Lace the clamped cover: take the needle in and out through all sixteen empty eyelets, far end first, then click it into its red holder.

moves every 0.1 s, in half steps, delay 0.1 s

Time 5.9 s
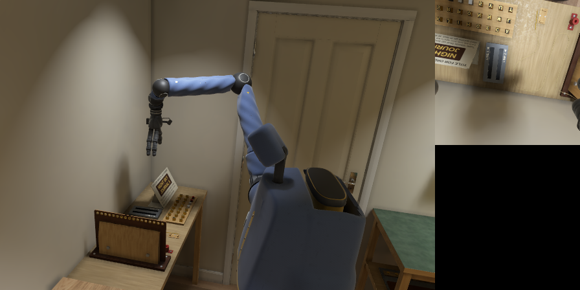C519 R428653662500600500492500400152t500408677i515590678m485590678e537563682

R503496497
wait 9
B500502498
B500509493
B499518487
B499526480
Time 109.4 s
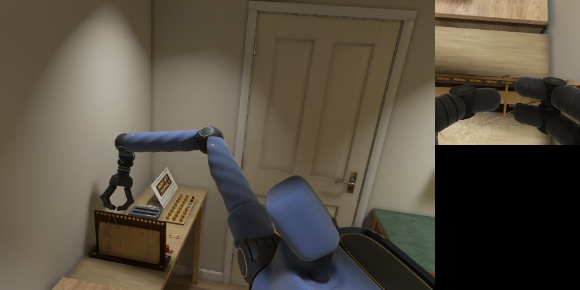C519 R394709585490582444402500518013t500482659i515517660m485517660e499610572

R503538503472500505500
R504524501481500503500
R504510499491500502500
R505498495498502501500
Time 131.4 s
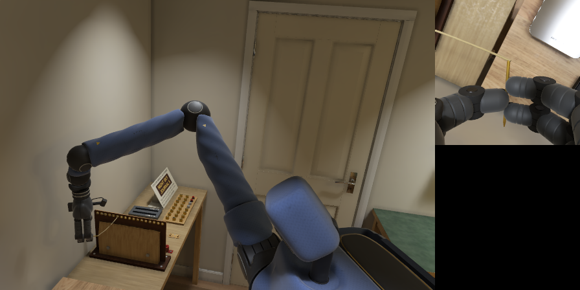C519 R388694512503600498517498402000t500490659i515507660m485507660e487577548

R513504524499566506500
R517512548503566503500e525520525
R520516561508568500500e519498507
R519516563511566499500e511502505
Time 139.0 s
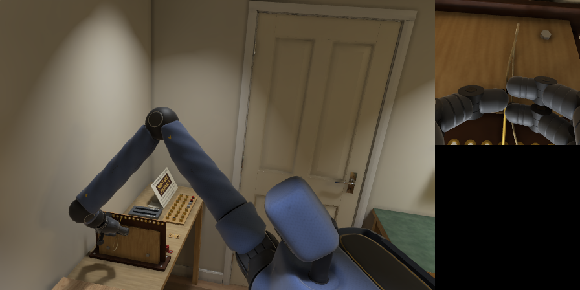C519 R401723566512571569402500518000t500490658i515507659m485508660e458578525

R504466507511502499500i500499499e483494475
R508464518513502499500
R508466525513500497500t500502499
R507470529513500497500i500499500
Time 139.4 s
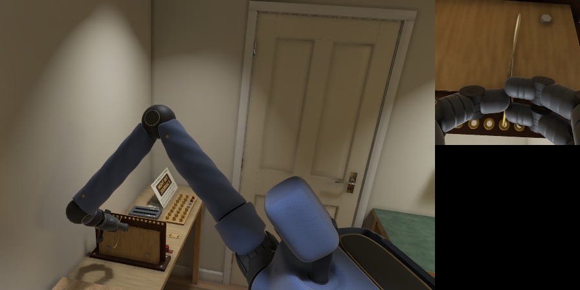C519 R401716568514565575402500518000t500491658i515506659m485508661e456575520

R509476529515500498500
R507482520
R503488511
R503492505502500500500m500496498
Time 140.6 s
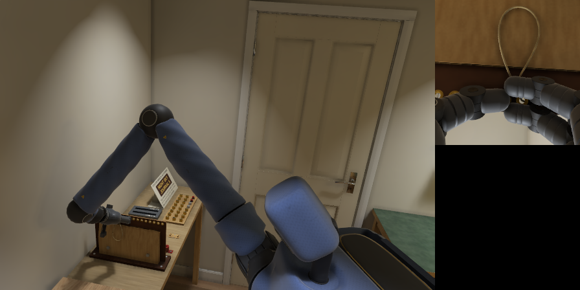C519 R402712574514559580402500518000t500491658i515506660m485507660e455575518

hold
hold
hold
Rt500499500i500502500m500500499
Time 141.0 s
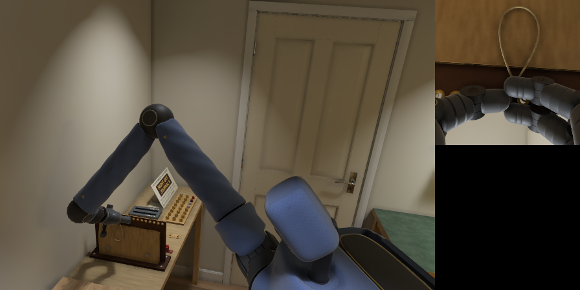C519 R402712574514559580402500518000t500491658i515506659m485507660e455575518

Rt500495501i500507501m500505500
Rt500491501i500510501m500509500
Ri500509500m500509500
Ri500506500
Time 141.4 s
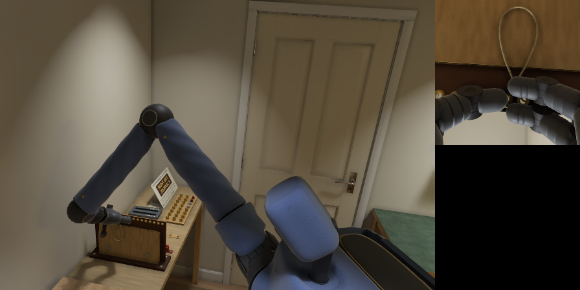C519 R402712574514559580402500518006t500485659i515513660m485513660e455575518

hold
hold
hold
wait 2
R503490497493500502500
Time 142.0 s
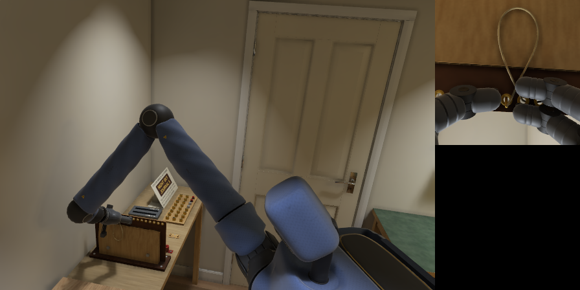C519 R402712574514559580402500518013t500482659i515517660m485517660e455575518

R503482497483500504500
R505474497472500505500
R505470495468500506500
R503470495465500508500e584490566
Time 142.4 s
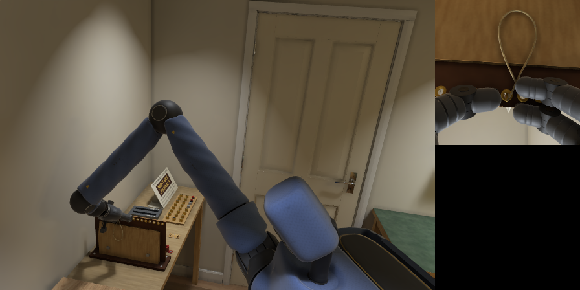C519 R403709573513570570402500518013t500482659i515517660m485517660e470570530

R503472497463500507500e581500565
R501478502463500507500
R504484509463500507500
R505490512463500507500
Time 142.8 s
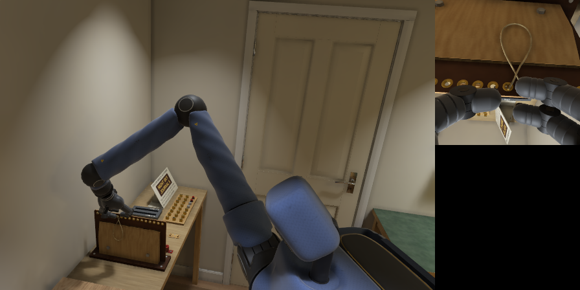C519 R403705573508587549402499518013t500482659i515517660m485517660e489571544

R505490514464500505500
R505490514464500505500
R505490512463500507500
R505490512463500507500
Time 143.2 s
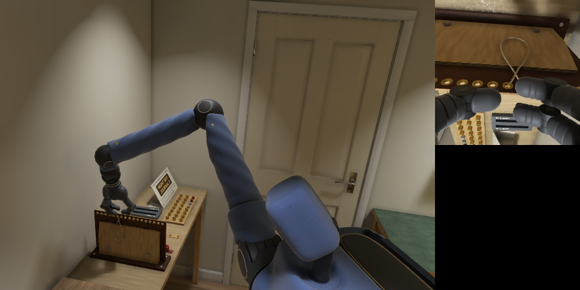C519 R403704575504597523402500518013t500482659i515517660m485517660e503578556

R505490514463500507500
R505494514463500507500e530546538
R506498516465500508500
R506500516463500507500
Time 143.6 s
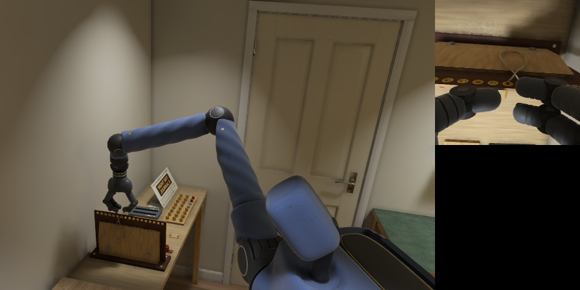C519 R404703578499600495402500518013t500482659i515517660m485517660e512586565

R506500516463500507500
R506502516464500505500
R506504516466500506500
R505510514465500508500
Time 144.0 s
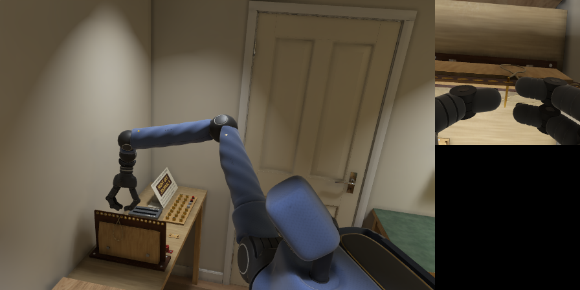C519 R404704581494595469402500518013t500482659i515517660m485517660e514597571

R505516512463500507500
R505530512463500507500
R502542507464500505500
R501542502468500504500
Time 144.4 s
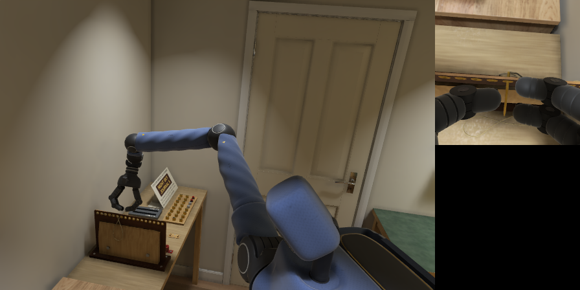C519 R404709583489582444402499518013t500482659i515517660m485517660e511609575

R502534500474500504500
R504518499484500504500
hold
R505496495
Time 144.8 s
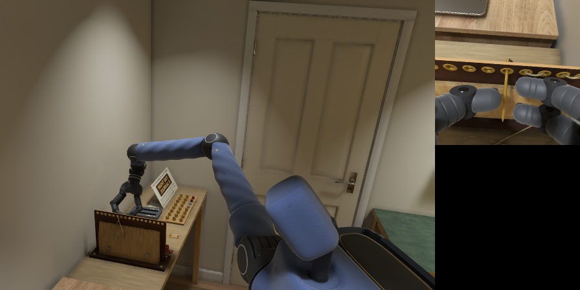C519 R404715584487572432402500518013t500482659i515517660m485517660e508616577

hold
Rt500504500i500498500m500498500
R502504492t500506500i500495500m500495500
R502508484
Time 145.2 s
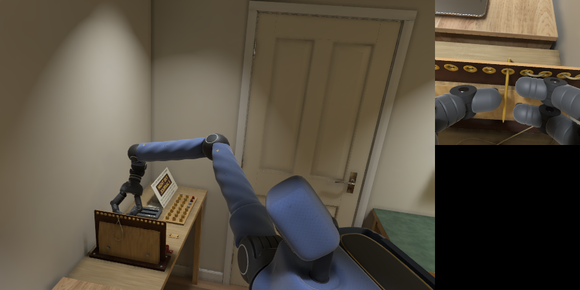C519 R404715584487572432402500518012t500483659i515517660m485517660e508616576

R504504484t500504500i500495500m500495500
Rt500504500i500495500m500495500
Rt500504500i500496501m500495500
Rt500499500i500496501m500495500
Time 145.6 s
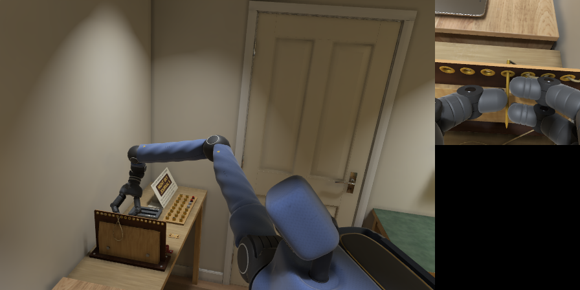C519 R404717582487572432402500518000t500489659i515510659m485510660e509618577

Rt500501499i500500501m500499499
R503498495t500504497i500498499m500497498
hold
hold
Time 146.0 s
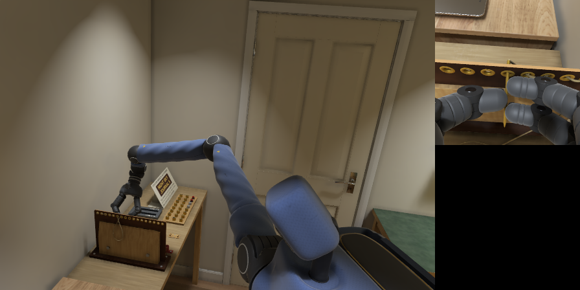C519 R404717582487572432402500518000t500489659i515508659m485509660e509618577

R505496495502500499500
R505496497506500500500
R504498499511500499500
R507500506511500499500
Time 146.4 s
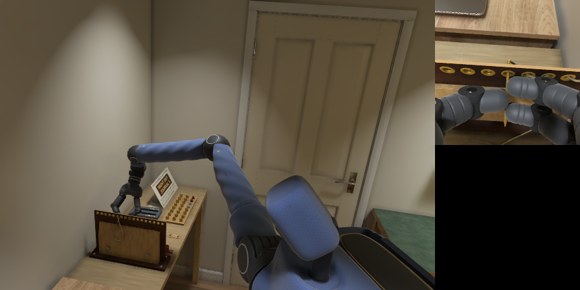C519 R404717582488574434402500518000t500490658i515509659m485509660e510617577

R507508514511500499500
R509514523511500499500
R513506532511500499500t500503498i500498499
R517492541515498499500t500504498i500497499m500497498
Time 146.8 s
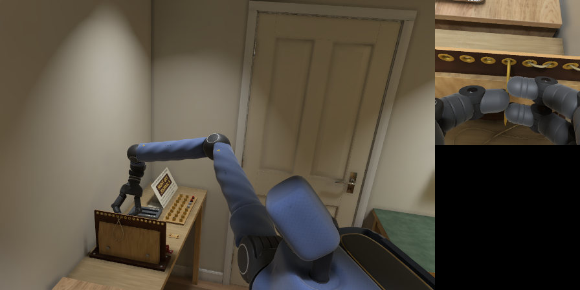C519 R405719587489579439402500518000t500490658i515509660m485508660e509615576

R525468549523496498500
R529444557532494498500t500505497i500497498m500496498e489424468
R536420561541494500500
R539406565549494504500t500504498m500497499
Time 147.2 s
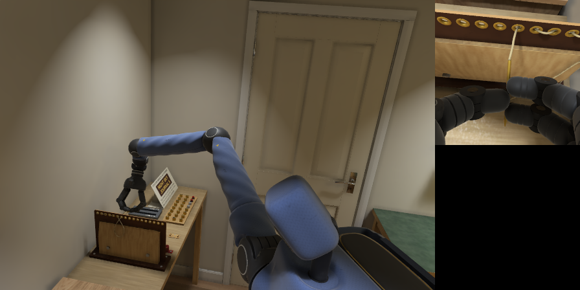C519 R410712599492589455401498514000t500491658i515508660m485508660e511599571

R537412557545496509500t500502499i500498499m500498499e556420475
R534426546538500512500
R530438538534500513500
R528440536531500516500
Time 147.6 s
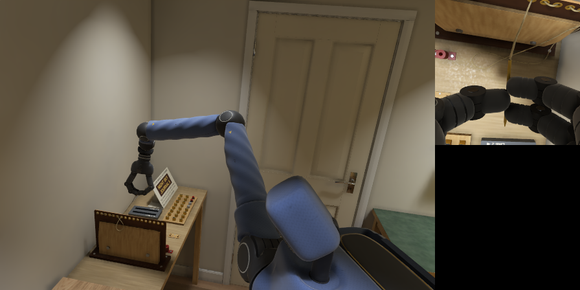C519 R417695612485598484401487510000t500491658i515508659m485508660e528584567

R529442534533502518500
R532442531532502520500
R530440528532502522500
R530438530531502524500e591488490
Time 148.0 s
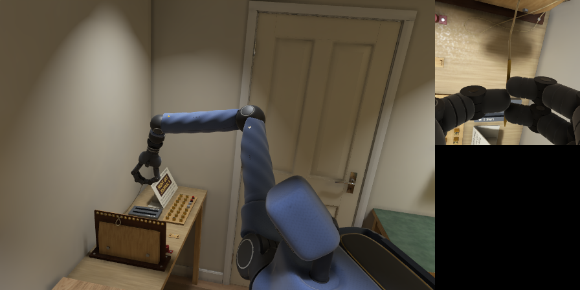C519 R422683620472596507404471506000t500491658i515508659m485508660e549579565

R535430540538502528500e605488483
R542420547545502534500e620496480
R549408553552502538500
R553400561559502544500m500499500
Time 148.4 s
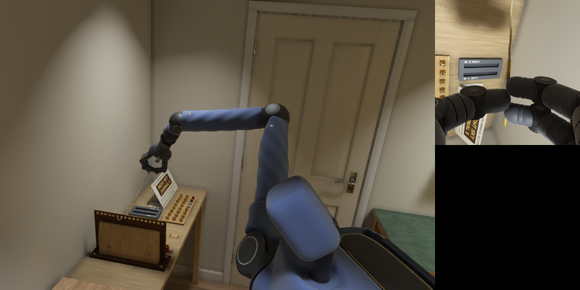C519 R428670629455584530412453498000t500492658i515508659m485507659e568576561

R554392563561502546500
R557388562555502543500e621552487
R554384557549498537500t500502499e600552488
R551380550540494529500
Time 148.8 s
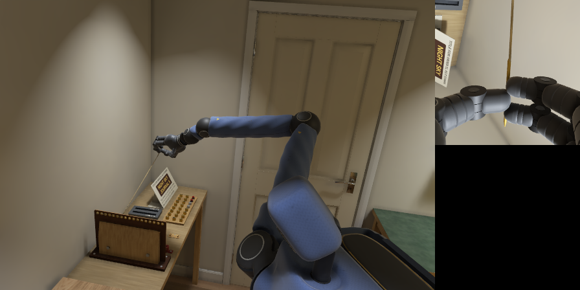C519 R440644645433543561431433472000t500492658i515508659m485507660e601584555

R551376542532492522500
R549374535523490516500
R550372531519488513500e552548497
R549372529518488511500e547574512
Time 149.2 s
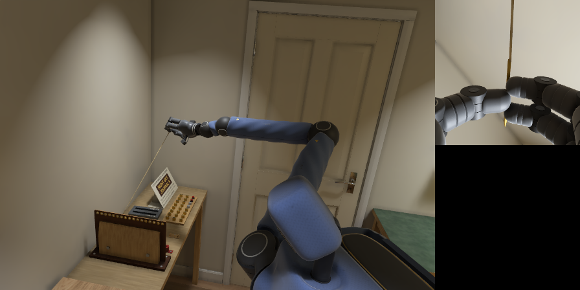C519 R451617654425520563444431454000t500492658i515508659m485507660e616591551

R550368531518488511500e539580518
R548372532518488511500e523562516
R546370530518486511500e510548517
R545370528518486511500e500576535
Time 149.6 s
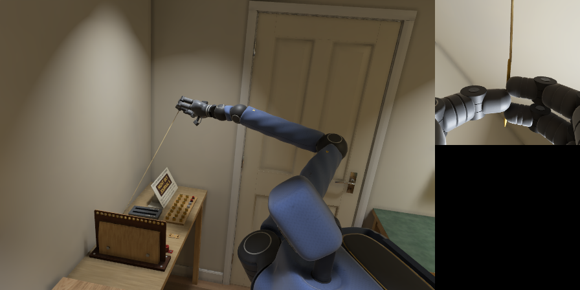C519 R462589662418506557454434441000t500492658i515508660m485507660e623604552

R547368528518488511500e482604555
R550370533516488512500e461606565
R550374531516488512500e443588564
R552372523518490511500e445548548
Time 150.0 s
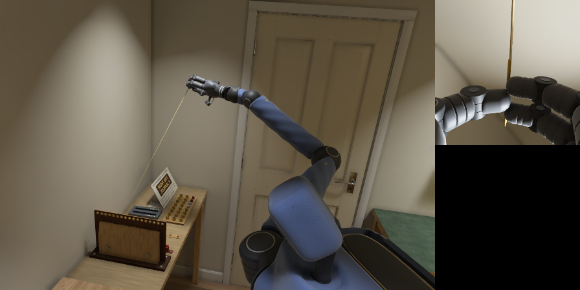C519 R473561669413493548465439429000t500492658i515508660m485507660e617623564

R558374514516490510500
R567372504516488512500
R575374496516488512500
R578382495516490512500
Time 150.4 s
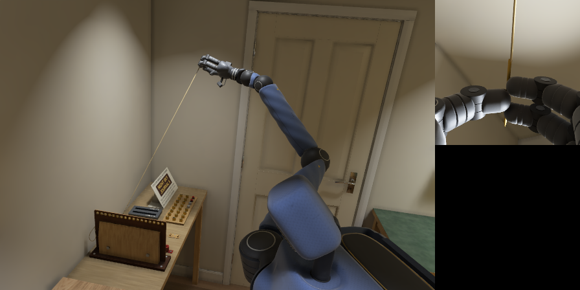C519 R484537672410483540475445420000t500492658i515508660m485508660e613620565

R580384493514490512500
R580386493514490512500
R581384491514488510500
R579384489514488510500
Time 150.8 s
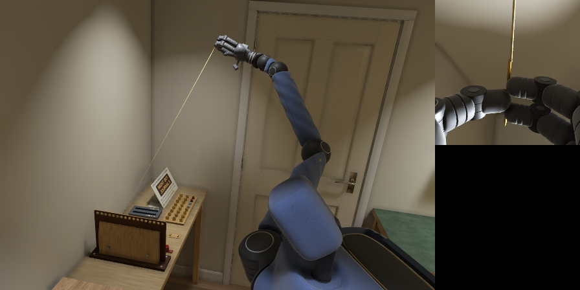C519 R503512671409472530486452413000t500492658i515508660m485508660e611610563

R577384488514490512500
R575390490514490512500
R568400492512492511500
R553418493510494511500e429438495
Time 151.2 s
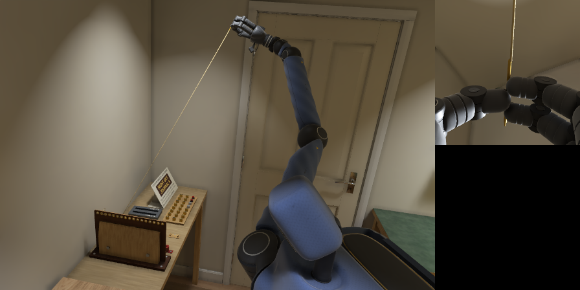C519 R522484669409463518498461408000t500492658i515508660m485508660e598588558

R543432492508494508500e422446499
R532448494507496506500e415454503
R520464495505498505500e419468509
R512474495503498505500e408474512
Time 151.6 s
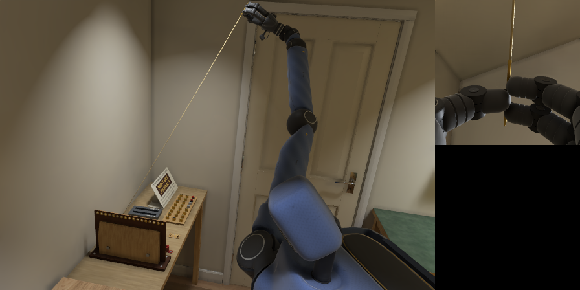C519 R532471669410459512503466406000t500492658i515508660m485508660e585577557

R508484494503498505500e403474511
Re432488510
hold
Ri500497498
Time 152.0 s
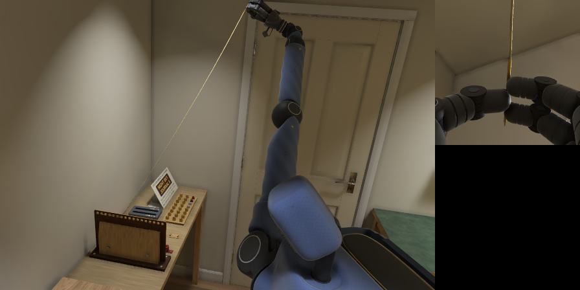C519 R534468669410457510505468405000t500492658i515508660m485508660e573572557

hold
hold
hold
hold
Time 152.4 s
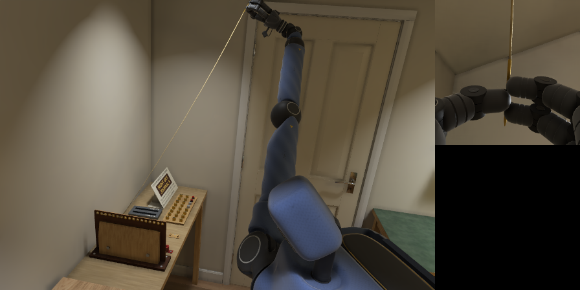C519 R534468669411456510505468405000t500492658i515508660m485508660e573572557

R482508483501500496500
R467520475502500492500e564522501
R454536468504498484500e562528499
R426550457504498476500e551526500
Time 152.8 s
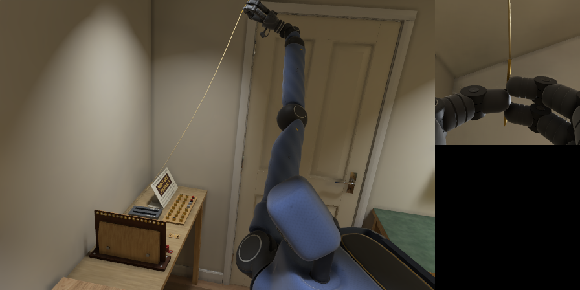C519 R530471667409459509504469405000t500492658i515508660m485508660e586577556

R401568453506498468500e542518496
R385576447509496465500
R384578446507496463500
R381578448507496463500
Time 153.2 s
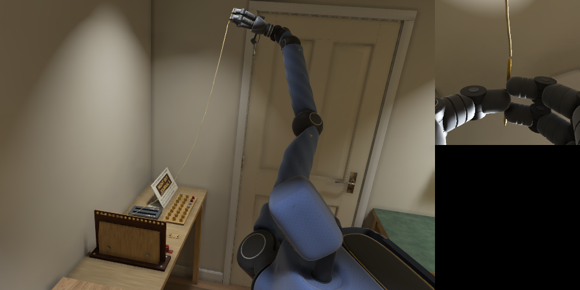C519 R509486658402479506500473404000t500492658i515508660m485508660e597580554

R385576447507496463500
R385578447509496463500
R384578446509496463500
R383578448507496463500
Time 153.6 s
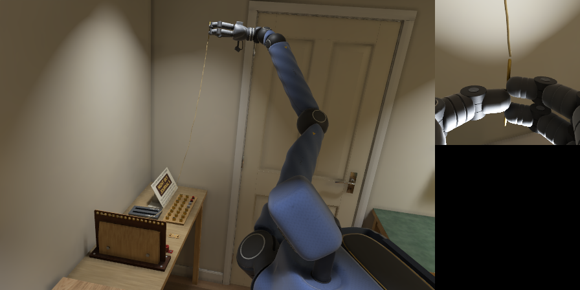C519 R488502649400501504496479402000t500492658i515508660m485508660e598576551

R385576449507498463500
R384576446509498463500
R385574447509496465500
R385574449509496465500
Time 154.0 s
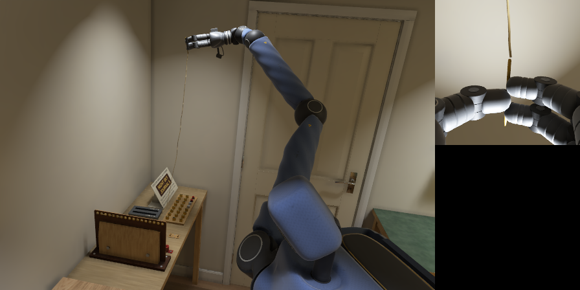C519 R460522637405530503493488401000t500492658i515508660m485508660e589563543

R385578449509496465500
R389578450509496465500m500498499
R401586453508494467500t500501500
R414596458510488469500
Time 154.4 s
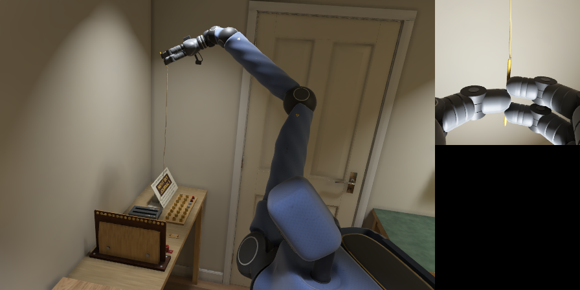C519 R436540627415553502495496400000t500492658i515508660m485508660e573551537

R438610468511482474500
R458622477512476476500
R475632484512472478500
R483634485512468478500
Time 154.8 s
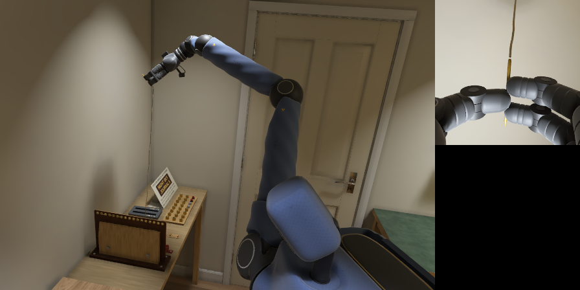C519 R423567620427568496509504401000t500491658i515508660m485508660e564549537

R485636484512468478500
R484638482512468478500
R483640484512468478500
R485638486512468478500
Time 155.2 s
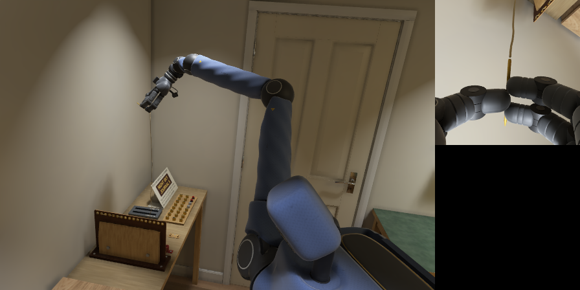C519 R420598617441580486534509406000t500491658i515508660m485508660e554549539

R485640486512466478500
R483638484512468478500
R483640484512468478500
R485640484513468481500
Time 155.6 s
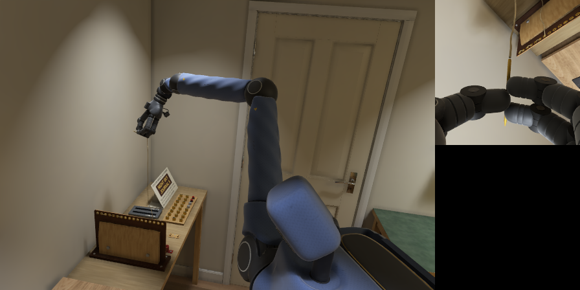C519 R416629614459589481558509419000t500491658i515508660m485508660e537550539

R486638482513468481500
R486636480511468480500
R487628476510470484500
R491620471509470488500
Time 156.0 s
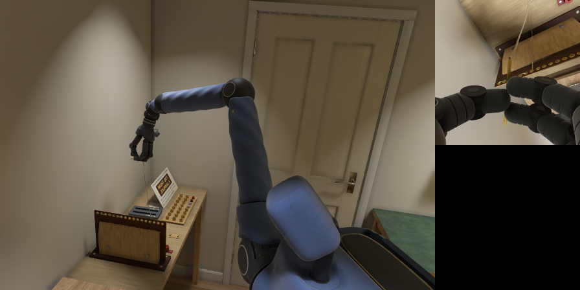C519 R413660611477595481577505436000t500491658i515508660m485508660e516553538

R498606467506472491500
R499598461503472495500t500502499i500496497m500497498
R500590459503474497500
R499592454502474499500t500503498i500495496e441530504
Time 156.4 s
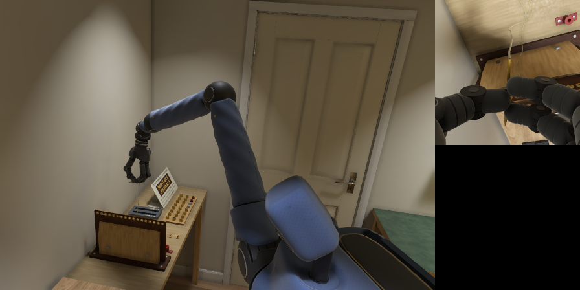C519 R412684604487597480589502454000t500491658i515508660m485508660e504556537

R499592454502474499500
R498590458500474498500t500504498i500494496m500496498
R499582463500478498500
R502568467500482498500
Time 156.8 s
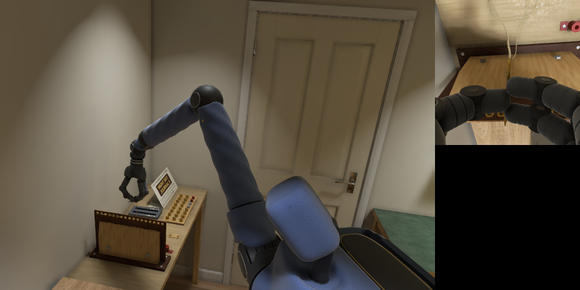C519 R411705595493598479596501473000t500491658i515508660m485508660e492561537

R502546474502486500500t500506497i500493496m500495497
R502526484502490500500
R502510490
Rt500504498i500494496m500496498
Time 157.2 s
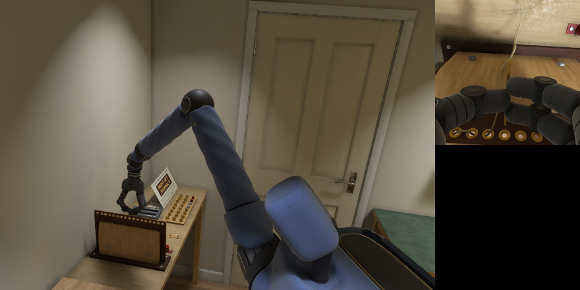C519 R411715590496598480598500482000t500492658i515508660m485508660e488564536

R502496499
hold
hold
hold
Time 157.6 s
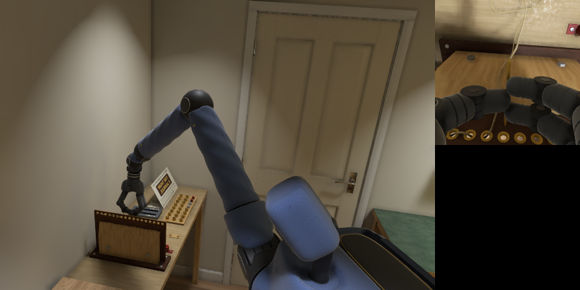C519 R411715590496598480598500482000t500492658i515508660m485508660e488564536

hold
hold
hold
hold
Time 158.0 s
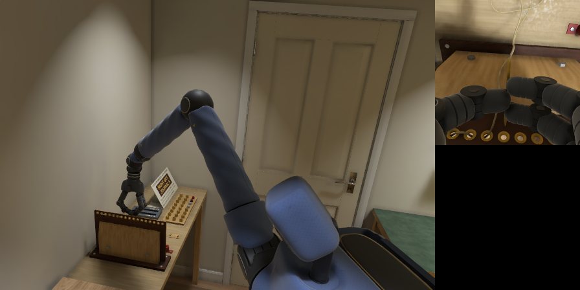C519 R411715590496598480598500482000t500492658i515508660m485508660e488564536

hold
hold
hold
R500492492t500505498i500493495m500495497
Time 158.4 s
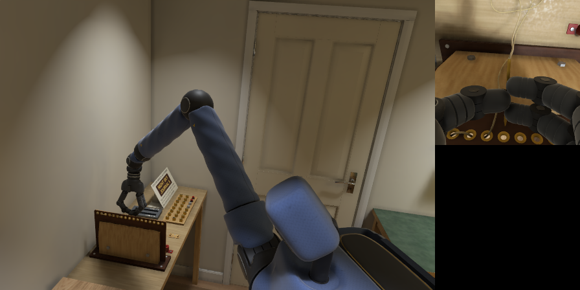C519 R411715590496598480598500482000t500492658i515508660m485508660e488564536

R498490483498500500500t500506497i500492495m500494497
R498490477496500501500
R498494477489500503500
R500498482478500505500
